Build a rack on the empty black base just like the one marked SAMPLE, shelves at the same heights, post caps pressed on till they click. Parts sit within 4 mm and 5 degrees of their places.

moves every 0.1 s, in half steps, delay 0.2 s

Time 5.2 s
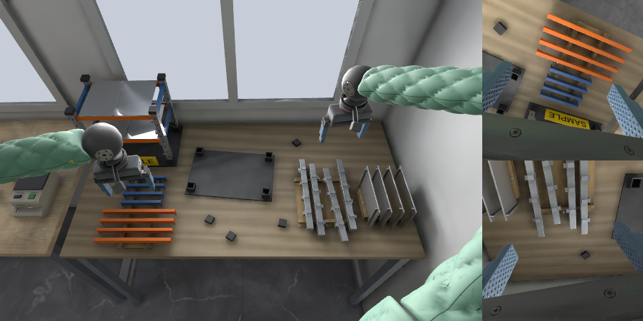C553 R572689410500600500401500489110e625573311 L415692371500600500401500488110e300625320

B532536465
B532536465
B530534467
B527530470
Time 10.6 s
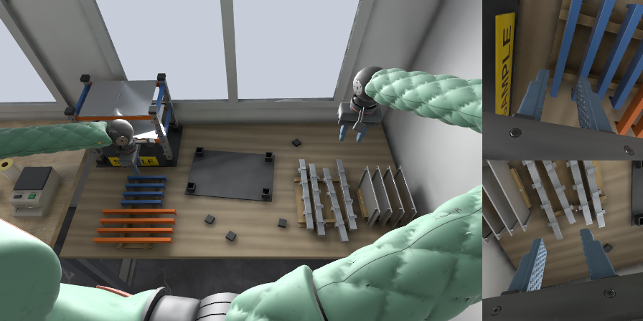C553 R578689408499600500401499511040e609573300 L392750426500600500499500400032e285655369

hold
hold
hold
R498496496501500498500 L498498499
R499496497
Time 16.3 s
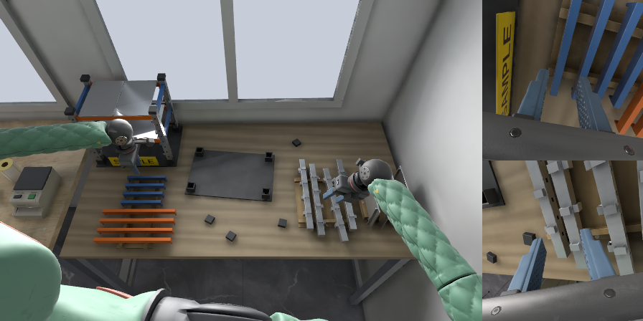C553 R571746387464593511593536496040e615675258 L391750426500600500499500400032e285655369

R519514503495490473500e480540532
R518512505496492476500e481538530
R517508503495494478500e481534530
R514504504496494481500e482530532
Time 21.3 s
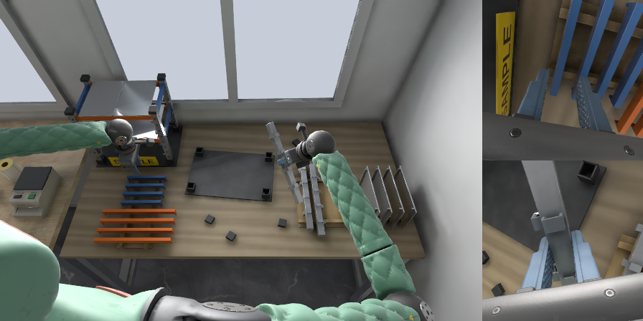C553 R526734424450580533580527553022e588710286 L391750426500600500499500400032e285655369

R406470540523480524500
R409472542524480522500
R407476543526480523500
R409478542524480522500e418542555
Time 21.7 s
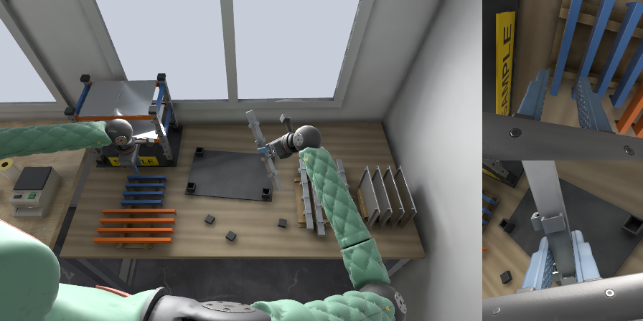C553 R507727433433564537566529569022e576719295 L391750426500600500499500400032e285655369

R408482541523478524500
R409484542523480524500
R408484541523480524500
R412486539524480522500
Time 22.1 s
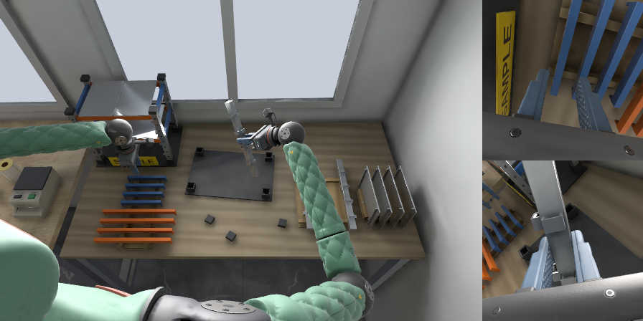C553 R487724443418545535549525583022e560727305 L391750426500600500499500400032e285655369

R412484539524480522500e400520565
R413484537524480522500e397516565
R410482538523480524500e397508570
R415480534522480521500e404498569
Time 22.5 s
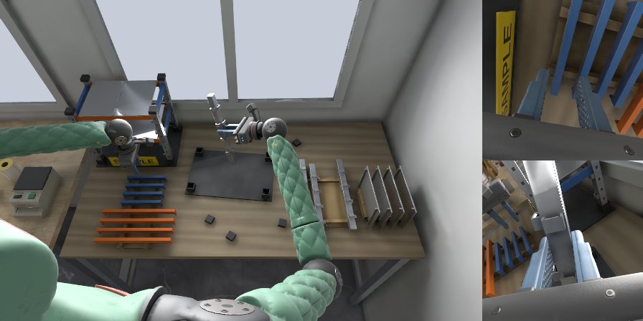C553 R468721452407525528532517593022e541732316 L391750426500600500499500400032e285655369

R415476529522482521500
R428480521519484519500
R448496512515488514500
R471508505509492508500
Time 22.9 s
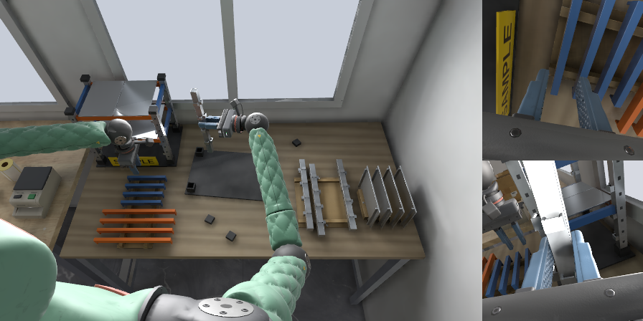C553 R449718460402506516517505598022e523732327 L391750426500600500499500400032e285655369

R489520498504496505500
R499518497
R504508498
hold
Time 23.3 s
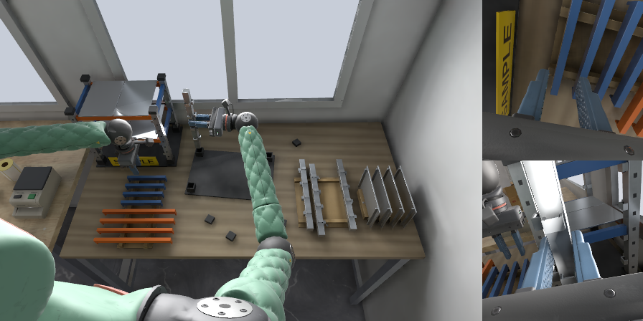C553 R443721461401500511511500599022e518732329 L391750426500600500499500400032e285655369

hold
hold
hold
R507498497
hold
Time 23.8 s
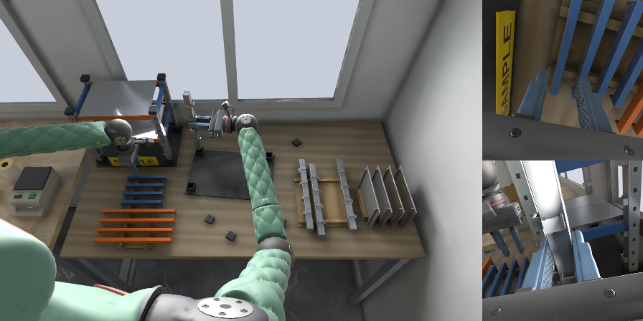C553 R443722461401500511511500599022e518732329 L391750426500600500499500400032e285655369

hold
hold
R502498497
R503502495
R503510495
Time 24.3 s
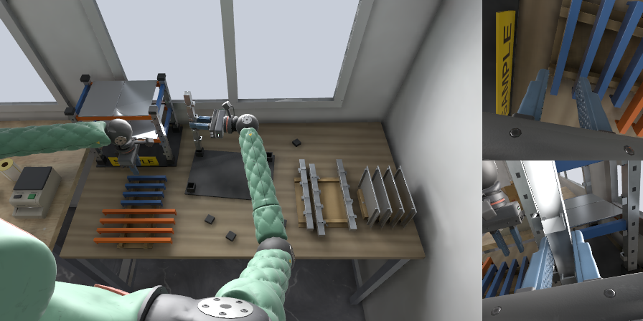C553 R444722461401500512512500599022e519732329 L391750426500600500499500400032e285655369

R502514497
R502516497
R502518497
R502522497
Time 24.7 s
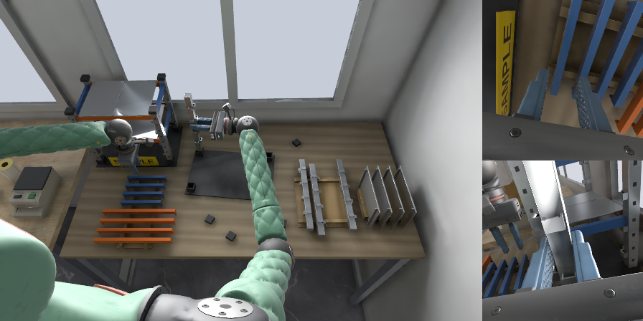C553 R444725461401500512512500599022e518733329 L391750426500600500499500400032e285655369

R501522498
R501522498
R502518497
R502510497
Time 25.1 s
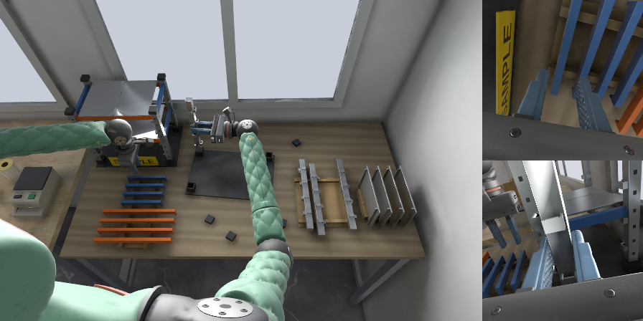C553 R444730461401500511511500599022e517733328 L391750426500600500499500400032e285655369

hold
hold
hold
R504502498498500499516
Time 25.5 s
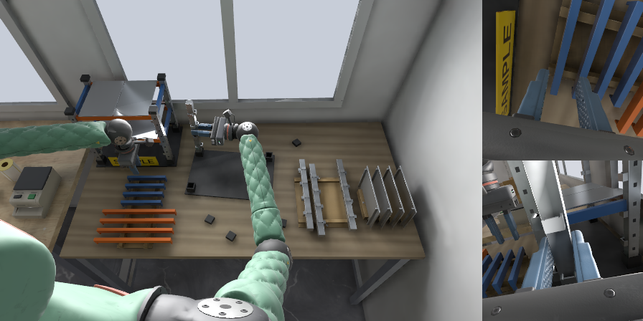C553 R444732461401500511511500599022e517733328 L391750426500600500499500400032e285655369

hold
R502500497
hold
R502496497
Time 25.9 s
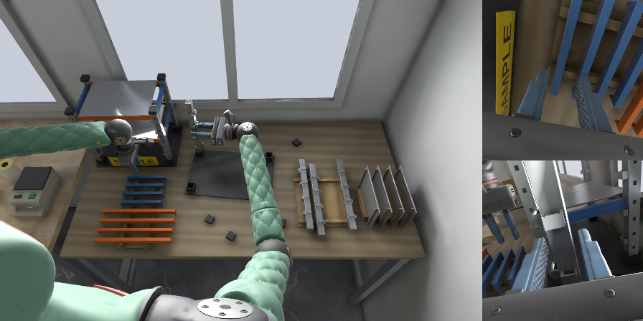C553 R444733461401500511511500599038e517733328 L391750426500600500499500400032e285655369

R515496495
R527496495
R539496494e505492510
R549492490
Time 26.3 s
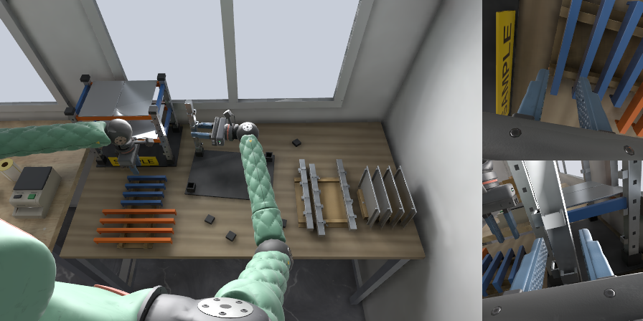C553 R446733461401500511511500599038e519733328 L391750426500600500499500400032e285655369

R553480479
R556464467
R560446453
R561432444502498501491
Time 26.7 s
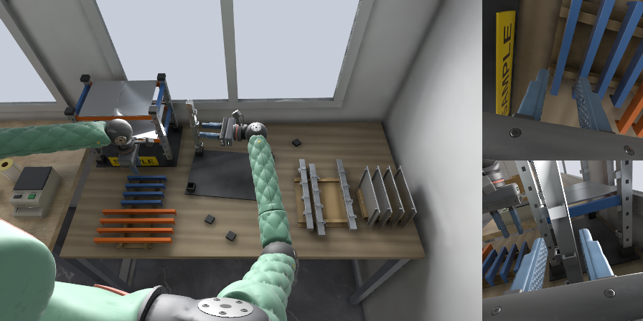C553 R455730458401500512512500599038e525734324 L391750426500600500499500400032e285655369

R563422441
R563424438e546500468
R562424440e544498468
R562424440499500502500e545496469
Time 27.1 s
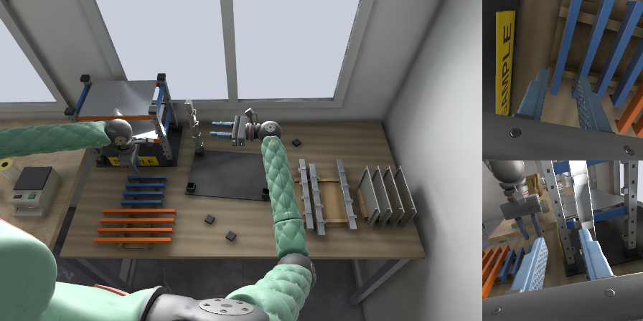C553 R468716447401501511511500599029e537735314 L391750426500600500499500400032e285655369

R563422441
R563424438
R560424439
R564422436
